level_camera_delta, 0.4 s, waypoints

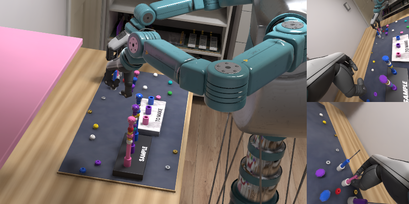R -53 855 1790, 1 100 4, -92 3 -39, 2, tips 15 34 124, 16 58 126, 6 44 75. L -29 703 1284, 0 100 0, 68 0 -73, 16, tips 17 -25 106, 17 -69 107, 6 -44 74. Base. Camera 939, 5 49 87, 99 -10 0

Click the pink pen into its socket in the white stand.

R500500500500500500498t501507498i501494498m500500494 L500500500500500500501t500500501i500501501m500500500 B500500500
